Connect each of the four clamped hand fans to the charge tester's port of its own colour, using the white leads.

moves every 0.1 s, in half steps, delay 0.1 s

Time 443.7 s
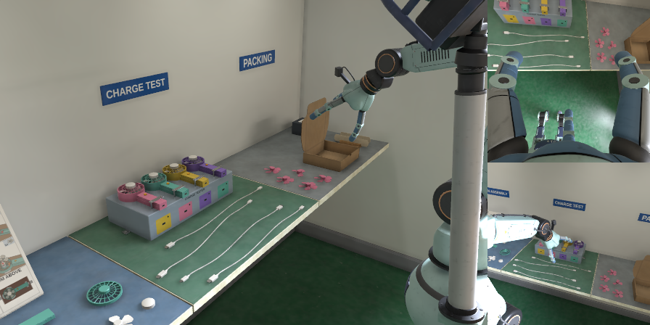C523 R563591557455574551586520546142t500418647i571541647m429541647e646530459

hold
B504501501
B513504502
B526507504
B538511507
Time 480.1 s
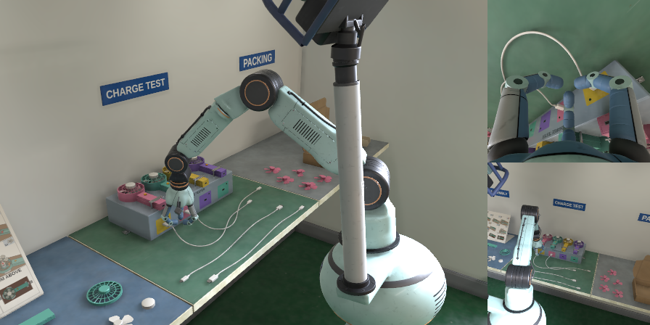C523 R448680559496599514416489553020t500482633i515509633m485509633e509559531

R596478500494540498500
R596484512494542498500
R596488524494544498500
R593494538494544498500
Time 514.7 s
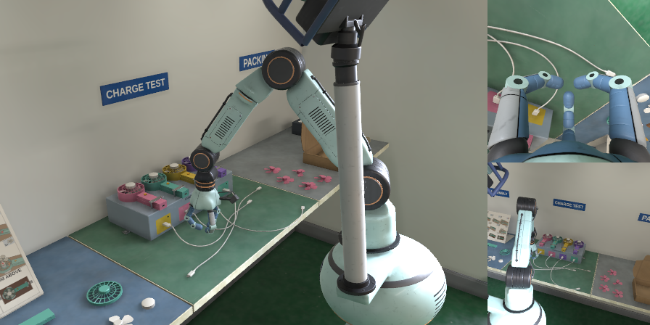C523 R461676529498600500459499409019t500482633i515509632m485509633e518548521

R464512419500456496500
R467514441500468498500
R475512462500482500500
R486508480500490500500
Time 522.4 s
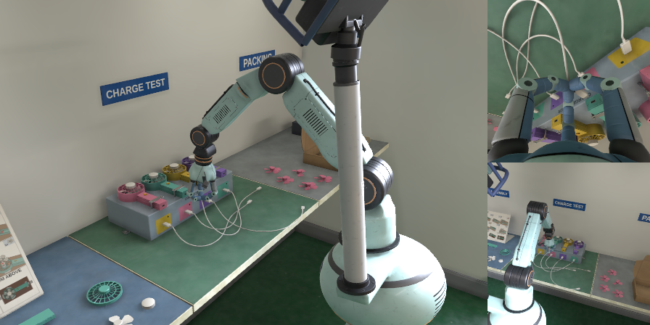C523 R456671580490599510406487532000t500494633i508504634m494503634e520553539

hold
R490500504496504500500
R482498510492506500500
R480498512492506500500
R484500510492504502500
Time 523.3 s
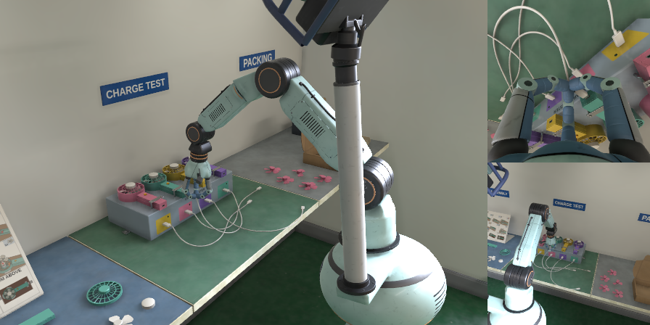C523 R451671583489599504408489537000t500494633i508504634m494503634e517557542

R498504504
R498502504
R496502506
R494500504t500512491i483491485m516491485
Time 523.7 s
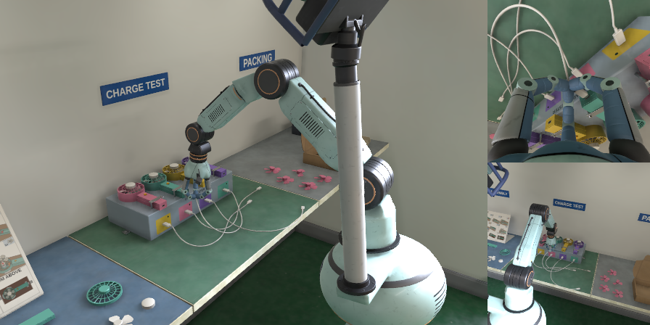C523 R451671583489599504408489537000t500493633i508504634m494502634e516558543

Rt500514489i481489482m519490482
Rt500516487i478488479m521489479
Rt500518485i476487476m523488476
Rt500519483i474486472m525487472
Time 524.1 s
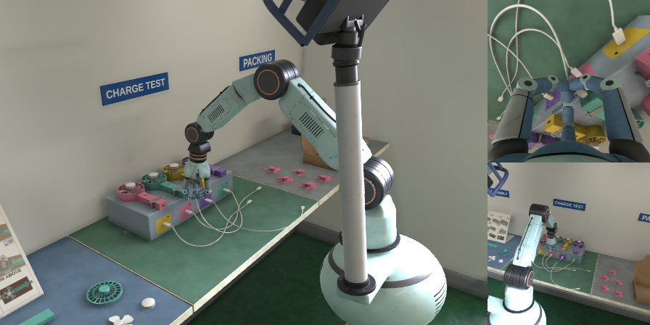C523 R451671584489599504408489537000t500494633i507503634m494502634e516558543

R498500502t500521481i473485469m527486469
R502500500
R504500498
R506500496t500520482i474486471m526486471
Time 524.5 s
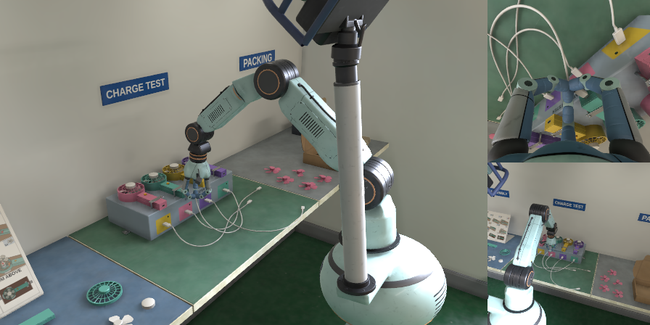C523 R451671583489599504408489537000t500494633i507504634m494502634e517558543

R506500494t500516487i478488478m522488478
Rt500513490i482490484m518490484
R502500498t500511492i485492487m515492487
hold
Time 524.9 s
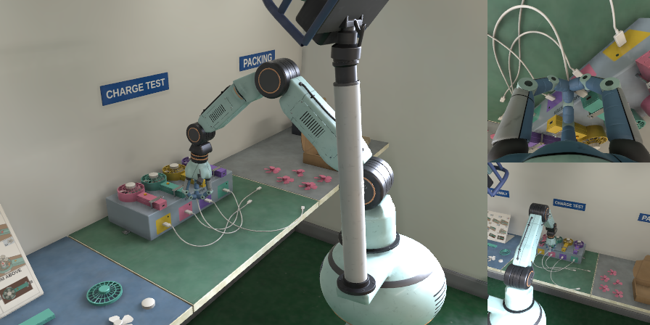C523 R452671583489599504408489537000t500494633i507504634m494502634e517557542

hold
hold
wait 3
R500500500498504498500
R498498500498506498500
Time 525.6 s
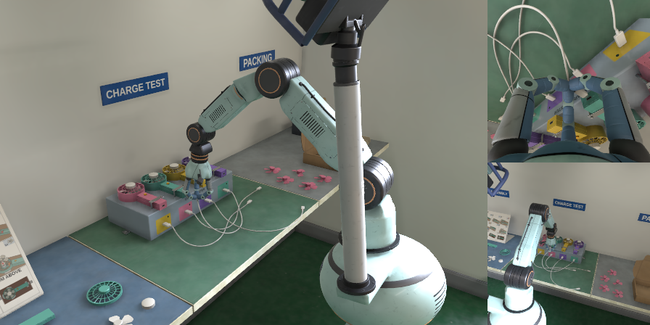C523 R452671583489599504408489537000t500494633i508504634m494503634e517557543

R496498500496506500500
R496498500496504500500
R498498502496504500500
R498498502498506500500
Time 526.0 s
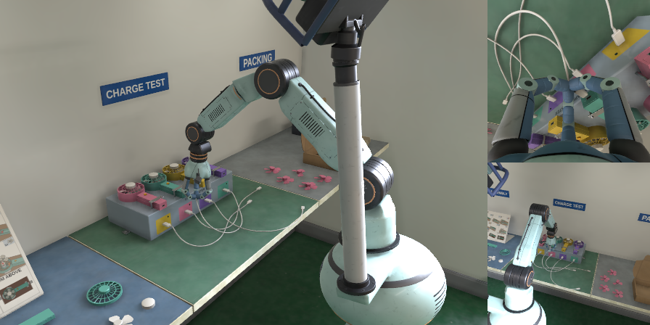C523 R451671583490600501410490542000t500494633i508504634m494503634e517558543

R498500502
R496502502498502500500
R498504504
R498504504
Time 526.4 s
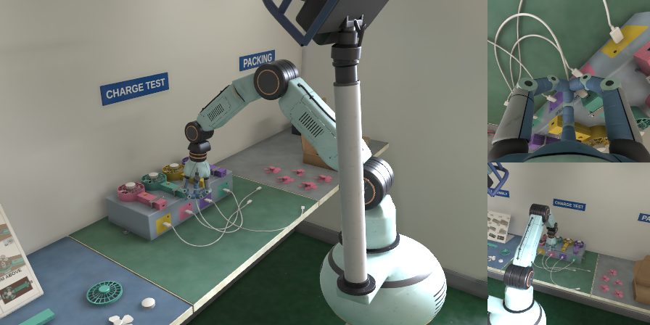C523 R451671583490600500411491544000t500494633i508504634m494503634e516559544

R496502504
R494500504t500512491i483491485m517491485
Rt500514489i480489482m519490482
Rt500516486i478488478m521489478
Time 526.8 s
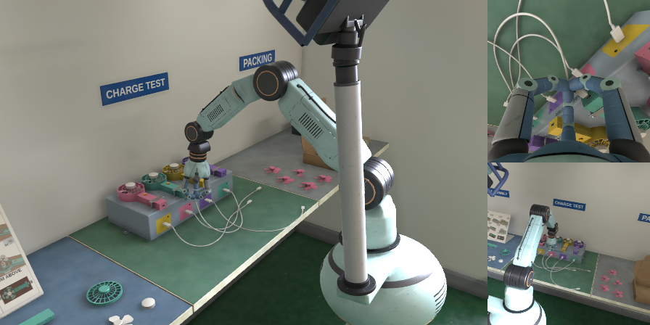C523 R451671583490600500411491544000t500494633i507504634m494502634e516559544

Rt500518484i476487475m523488475
Rt500520483i474486472m525487472
Rt500521480i473485468m527486468
hold
hold
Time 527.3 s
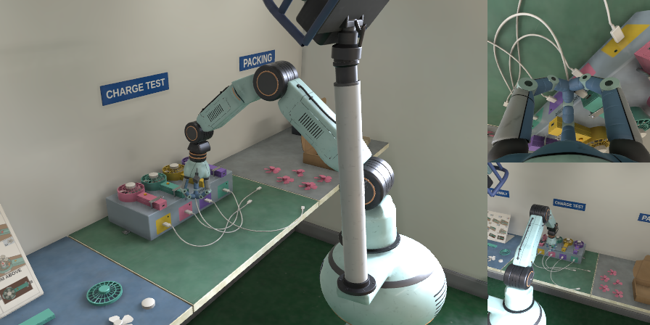C523 R451671583490600500411491544000t500494633i507503634m494502634e516559544

Ri473485469
R496500502
R500500500
R504500496
R506500496t500521481m527486469
R508500494t500518485i476487476m523488476
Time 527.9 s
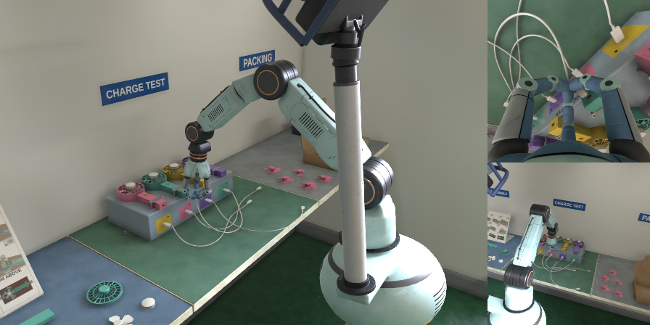C523 R452671583490599501411491544000t500494633i507504634m494502634e517558544

Rt500514489i480489482m519490482
R502500498t500511492i484491487m515492487
hold
hold
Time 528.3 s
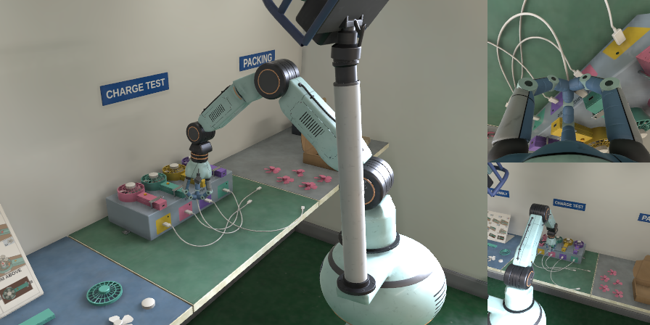C523 R452672582490600500411491544000t500494634i507504634m494502634e517558543

Rm516492486
hold
hold
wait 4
R496496500502498502500
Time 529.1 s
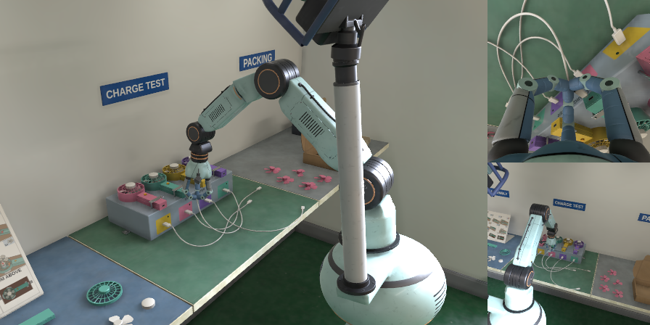C523 R452672582490600500411491544000t500494634i507504634m494502634e517558543

R492494500502496502500
R494496502502496500500
R496502504502498500500
R496504504
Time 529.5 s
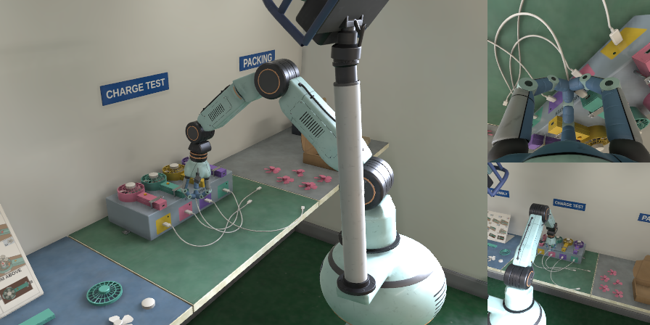C523 R451671583489599502410490541000t500494634i507504634m494502634e517558543

R496504504
R496502506
Rt500514489i481490483m518491483
R496500504t500516487i479489480m521489480
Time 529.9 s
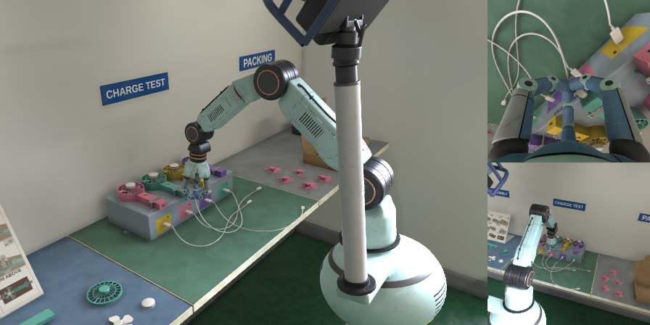C523 R451671583489599502410490541000t500494634i507503634m494502634e516558543

Rt500518485i477488476m523488476
Rt500519483i475486473m525487473
Rt500521481i473485470m527486470
Rt500522480i472485468m527486468
R494500504
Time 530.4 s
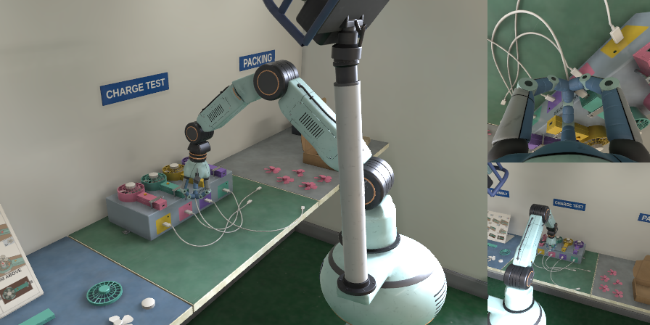C523 R451671583489599502410490541000t500494633i507503634m494502634e516559544

R490500504
R488498506
R486498508
R486498508
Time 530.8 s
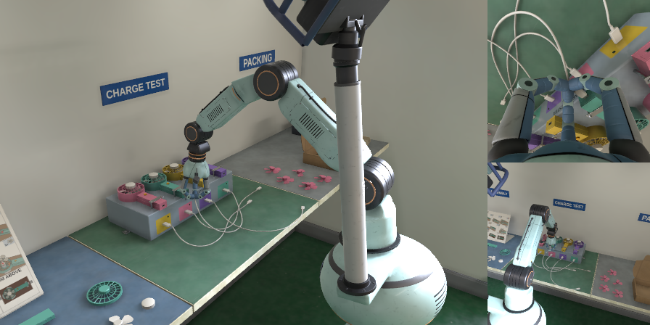C523 R450671583490599502410490541000t500494633i507503634m494502634e516559544

R486500510m527486468
R486500512
R486500514
R488500510
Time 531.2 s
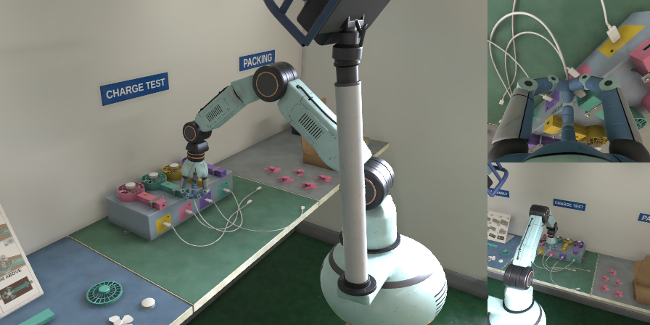C523 R449671584490599502409490541000t500493633i507502634m494501634e515560544

hold
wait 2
R492500506
R494500504
R496500502
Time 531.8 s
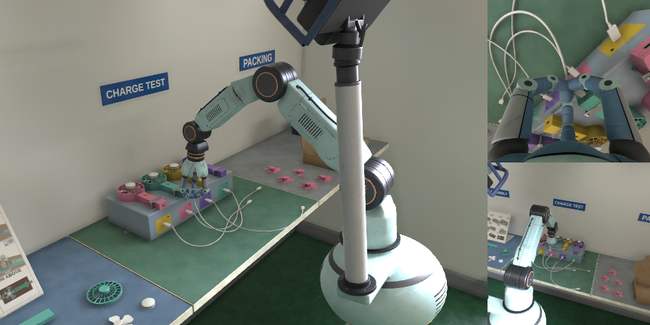C523 R449671584490599502410490541000t500493633i507502634m494501634e515560544

R498500500
hold
R498500502
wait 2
R500500500
R502500498
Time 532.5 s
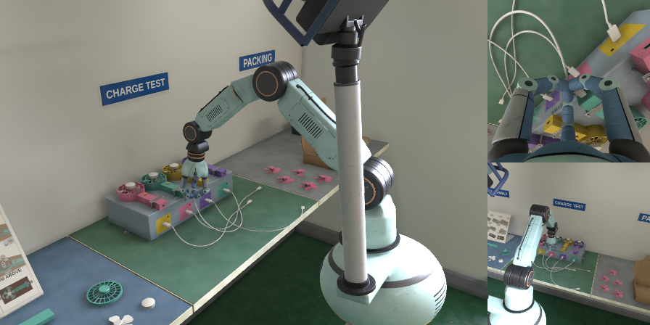C523 R449671584489599502410489541000t500494633i507503634m494502634e516559544

R502500498
R504500496
Rt500519484i475487474m524487474
Rt500515487i479489480m521489480
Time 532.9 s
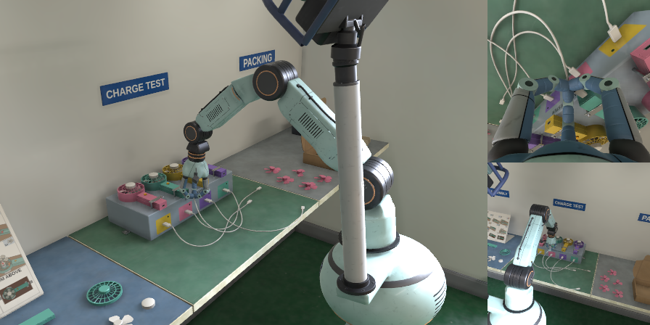C523 R450671584489599502410489542000t500494633i507503634m494502634e516559543

Rt500516486i478488478m522488478
Rt500518484i476487475m524487475
Rt500519483i475486473m524487473
Rt500512488i482490481m518491481
R500500500t500499496i496498493m503499493
Rt500489500i507504498m492506498
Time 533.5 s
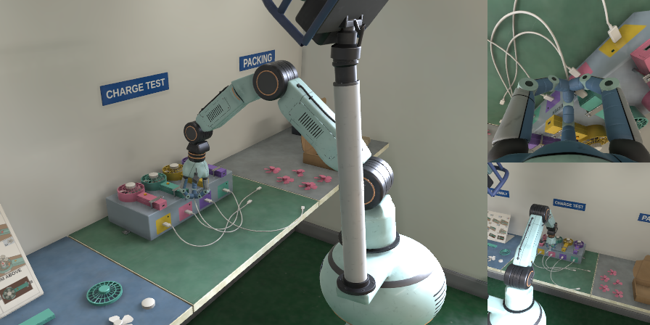C523 R449671584489599502410489542000t500494633i508504633m494502633e516559543

Rt500488500i508505499m490507499
Rt500488502i509506501m490507501
Rt500496500i505503501m495503501
Ri501501501
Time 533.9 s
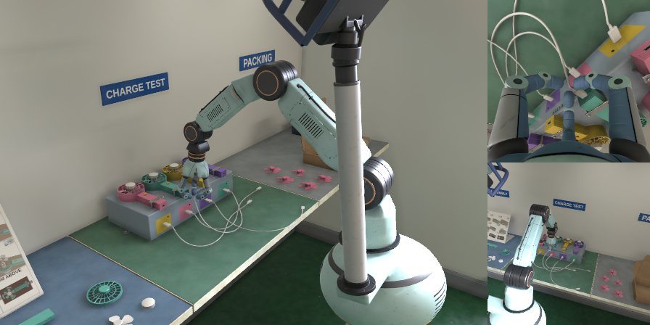C523 R450671584489599502410489541021t500482633i516509633m484509632e516559543

hold
R502500498t500501500
R504500498
R504500496
R506496496
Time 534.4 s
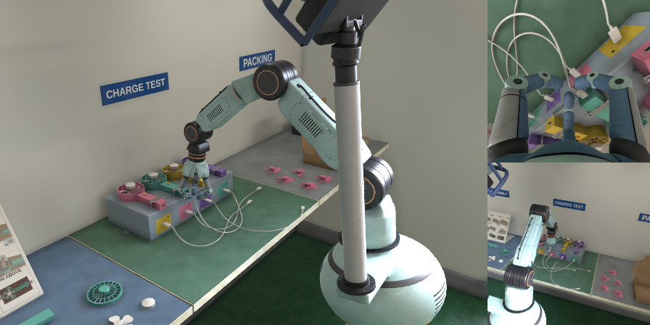C523 R450671583489599502410489541020t500482633i515509633m484509632e516558543

R514476492500498500500
R528456493
R554454507500496498500
R578466524500494496500
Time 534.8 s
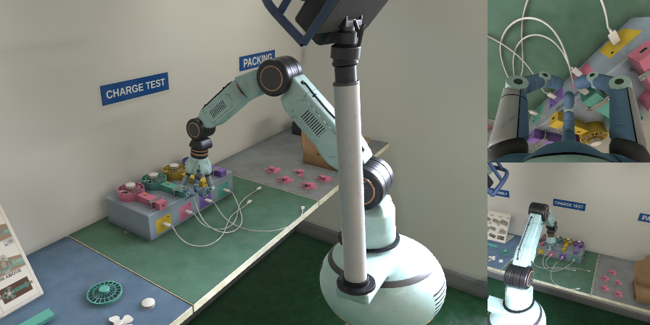C523 R457664583490599502409490540019t500483633i515509633m485509632e522552541

R581486548498494494500
R573502567498494494500
R568510579500492494500
R568512583500492494500
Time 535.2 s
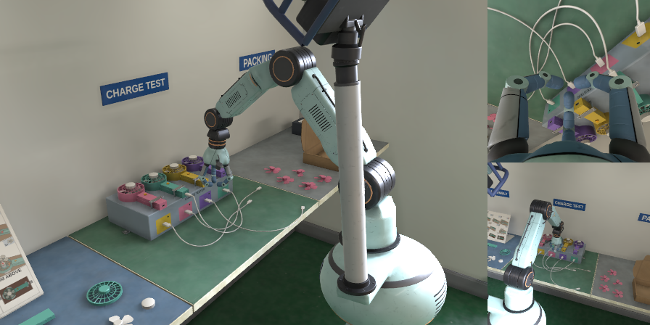C523 R472662593492600501407493536019t500483633i515509633m485509632e529550546

R566512581500494494500
R566516581502494494500
R562526579502492494500
R555540571500492494500
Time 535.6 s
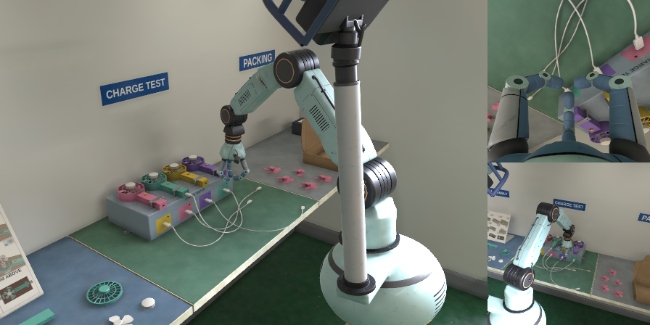C523 R488667613497600500405497530019t500483633i515509633m485509632e532554555

R541552553500494496500
R527558535502496496500
R516546522
R510530512502498498500
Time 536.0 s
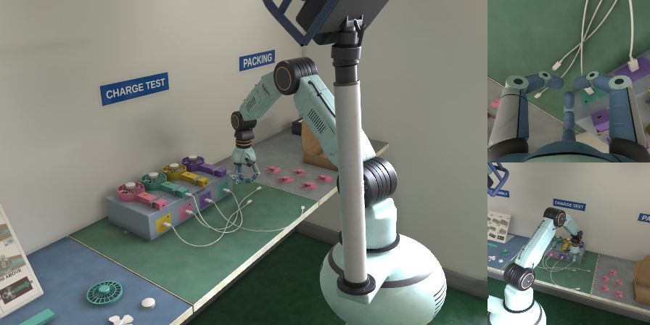C523 R495678622499600500404500526019t500483633i515509633m485509632e531562563

R504514506
hold
R500502500
hold
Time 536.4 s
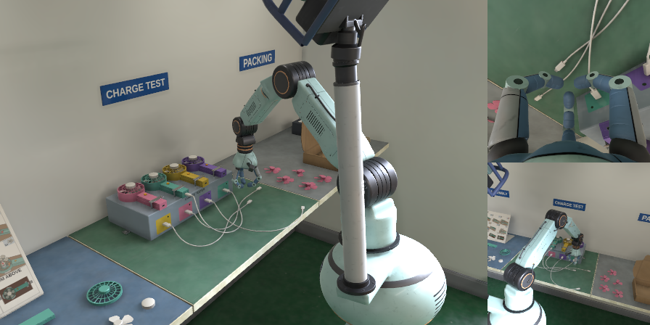C523 R495680622500600500403500526019t500483633i515509633m485509632e531563564

R500500500
hold
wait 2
R500526494500504500500
R498552486498506500500
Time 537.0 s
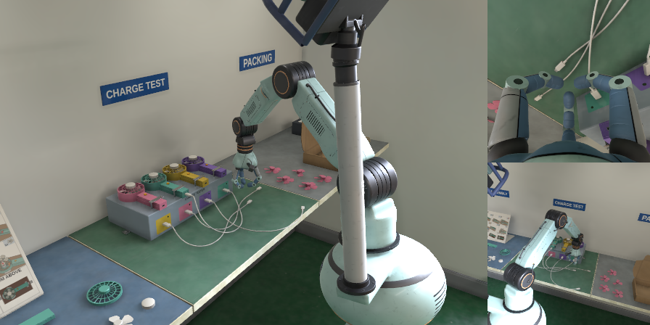C523 R495682622500600500404500527019t500483633i515509633m485509632e531564565

R498562482498508500500
R498560484500508500500
R500550490
R502540496500502500500
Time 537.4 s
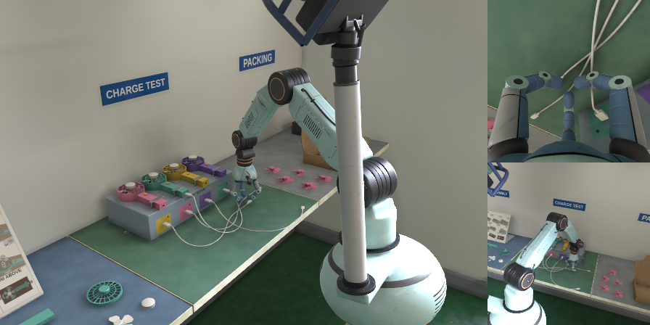C523 R495695619500600500405500532019t500483633i515509633m485509632e528569567

R502526502
R502516502
R500510502
R500508500i500500499
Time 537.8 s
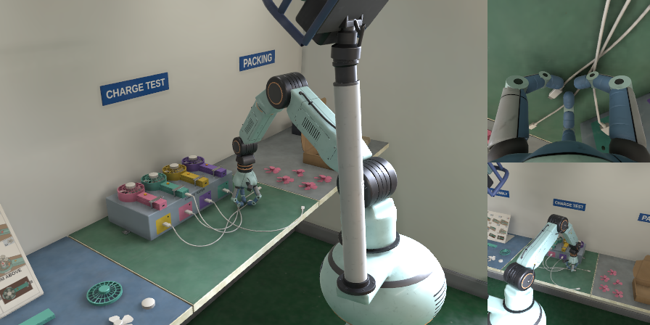C523 R495698619500600499405500532019t500483633i515509633m485509632e527572569

R500506500
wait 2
Rt500505500i497497500m504498500
hold
Rm504498500
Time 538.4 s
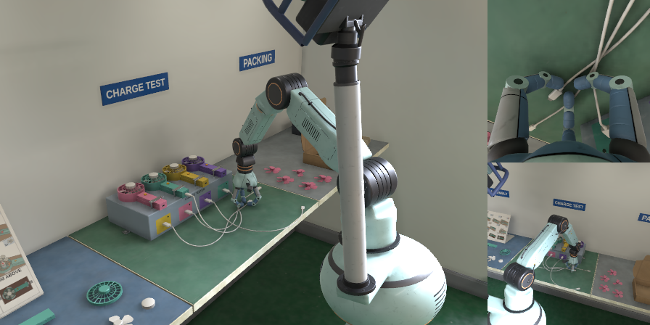C523 R495699619500600500405500532013t500486632i513508632m487508632e527573569

Rt500504500i496498500m504497500
Rt500504500i496498500m504497500
R500502500
R500504500t500504500i496497500m504498500
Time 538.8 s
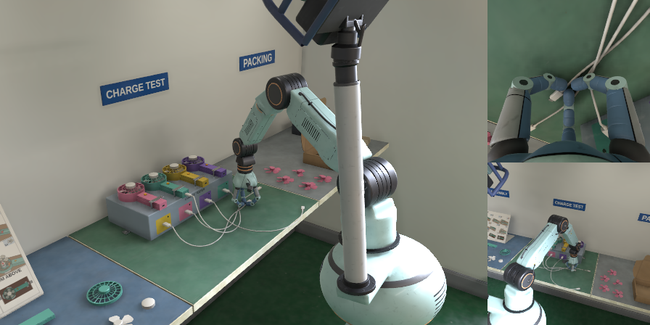C523 R495699619500600500405500532006t500490632i510506632m491506632e527573569

Rt500504500i496497500m504498500
R500502500t500505500m499500500
Rt500504498i495497497m504497497
Rt500504497i494496496m505496496
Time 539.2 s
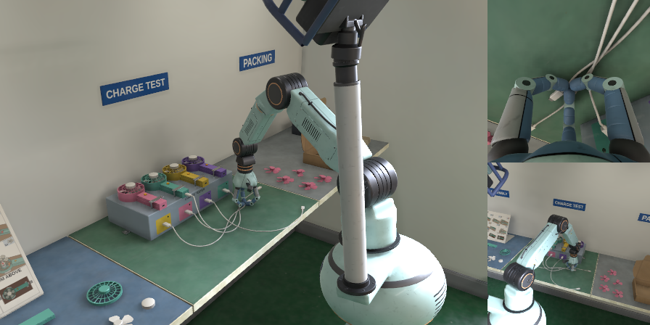C523 R495699619500600500405500532003t500492634i509506634m492506633e527572569

hold
R502502500t500504497i494496496m505496497
Rm504496498
hold
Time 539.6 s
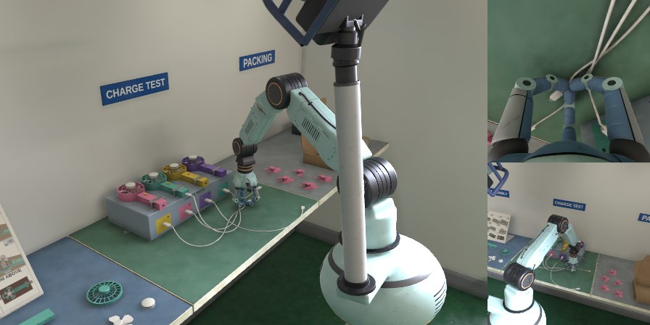C523 R496699619500600500405500532001t500492633i508505633m495505632e527572569

R500502500
hold
hold
Rm504496497
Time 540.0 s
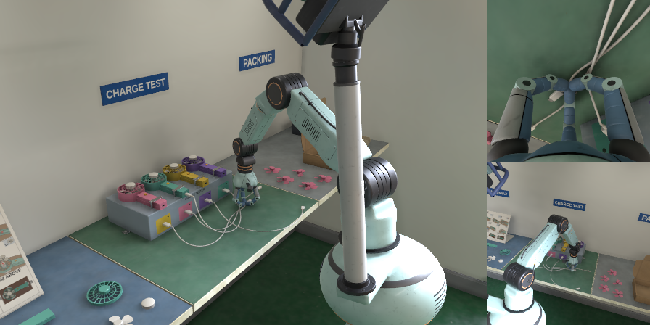C523 R496699619500600500405500532000t500492633i508505633m495505632e527572569

R500494500t500505496i493496495
R500478500t500506496m505495496
R500466500500496500500i492495494m506495495
R500460498502488500500t500507495i491495493
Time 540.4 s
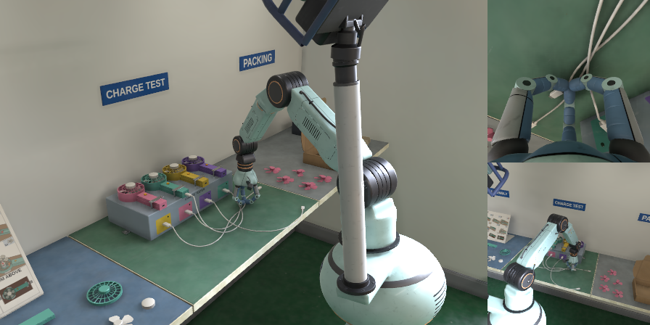C523 R496695619500600500405500531000t500492633i508505633m495504632e528570568

R498456494502474500500i490494493m507494494
R496448490504460498500t500508494i490494492m508494493
R494444486504450498500i489494491
R492442482504444500500t500509493m509493492
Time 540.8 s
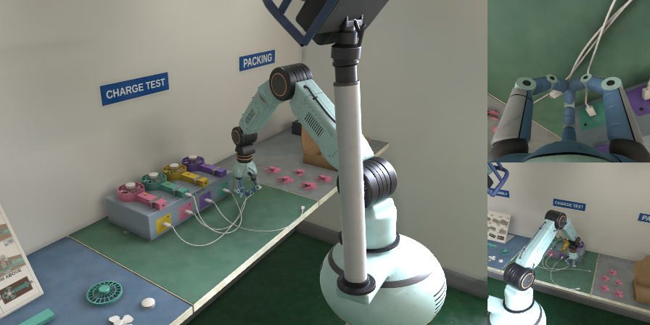C523 R494682616500600503400500499000t500492633i508504633m495504632e530562562

R487446474506440500500t500510493i488493490m510493492
R483458464506440500500i487493489m511492491
R477470454506440500500t500511492m511492490
R473480447506438502500i486492488m512491490
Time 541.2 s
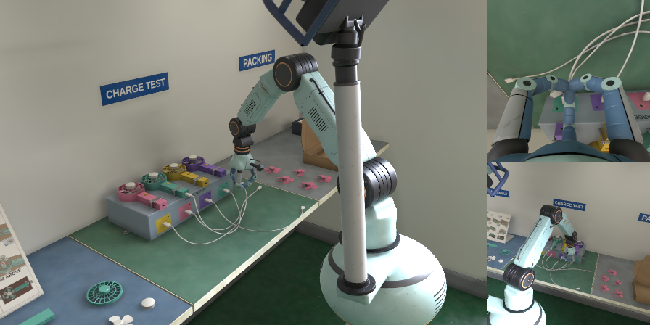C523 R490674608497600507411501455000t500492633i508504633m495505632e531554554

R471486443504440502500t500511491i485492487m513491489
R469488441504440502500t500512491m513491488
R469490453504446502500i484491486m514490488
R469494471504454502500t500513490i484491485m514490487
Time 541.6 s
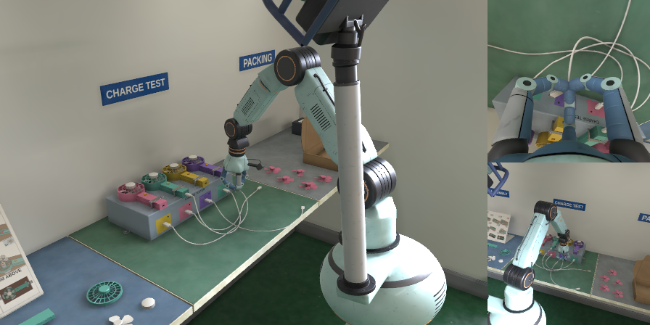C523 R483671597493599508438502422000t500492633i507504633m495505632e531549547

R468496491502460504500i483491484m515490486
R464498505502462504500t500512491i484492486m514490488
R466500513502468502500t500511492i486493488m512491490
R470500515500478502500
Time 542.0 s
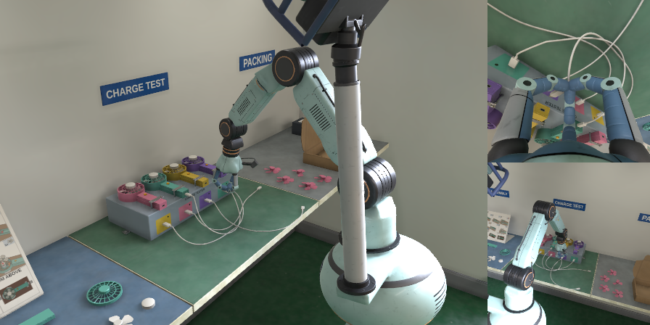C523 R477671598489599508458502409000t500493633i507504633m495505632e529551547

R474500515500488502500
R480500514
R486502508
R494500504
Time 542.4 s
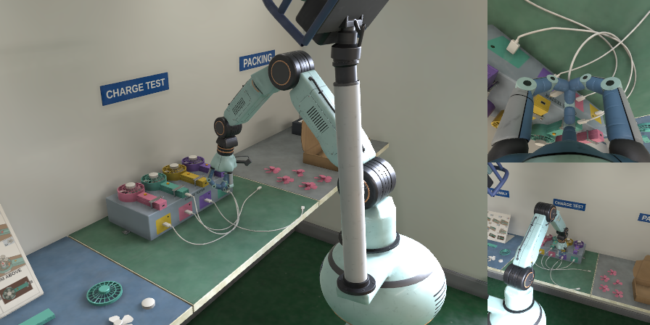C523 R472671601488599507463502407000t500493633i507504633m495505632e527553549

R498500502
hold
hold
hold
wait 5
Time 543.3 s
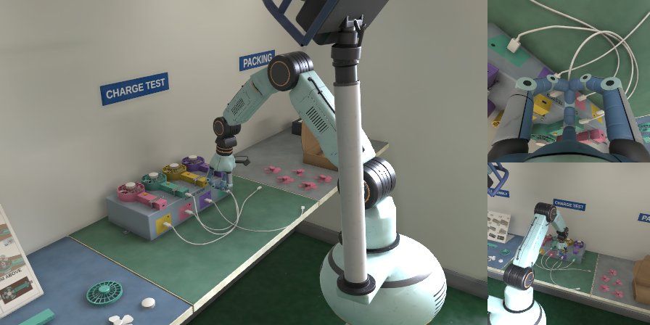C523 R472671601488599507463502407000t500493633i507504633m495505632e527553549

hold
hold
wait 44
R498498502496498504500
R494498506492496506500
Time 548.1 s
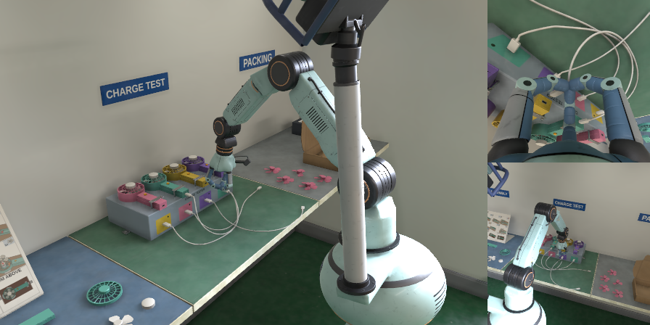C523 R472671601486599505464500407000t500493633i507504633m495505632e527553550

R494500508490496508500
R494500506488498510500
R494500506488498510500
R492498508488498508500
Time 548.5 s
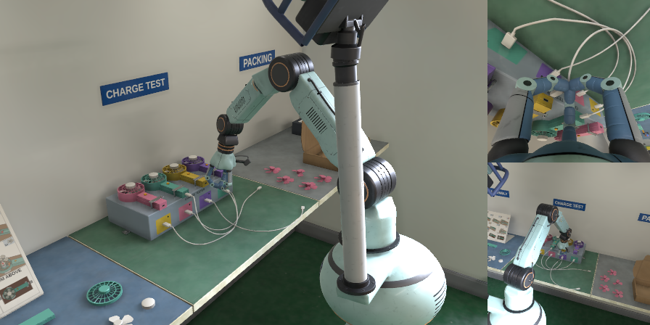C523 R470671602480598498466491407000t500493633i507504633m495505632e528555553

R494498508490498508500
R494500506490498508500
R492500506492498506500
R492500506496498504500
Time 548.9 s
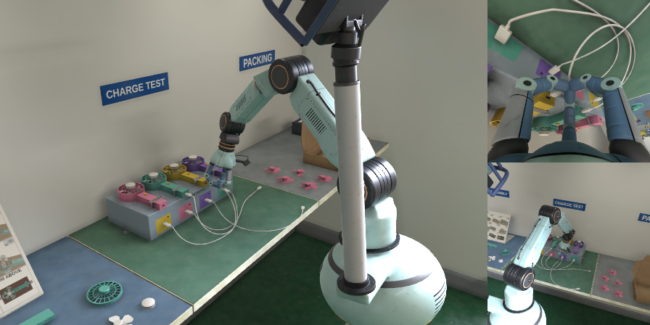C523 R469671603475596490468482407000t500493633i507504633m495505632e528558556

R492500504
R494502502
R494504502
R494504500
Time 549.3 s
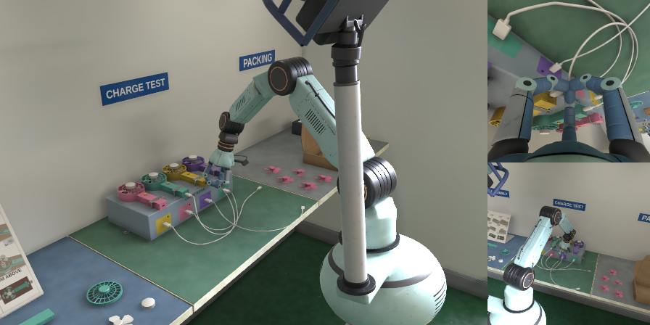C523 R467671604474596490468482407000t500493633i507504633m495505632e527559557

R494502500
R496500502
hold
R498500502t500513490i484491485m514490487
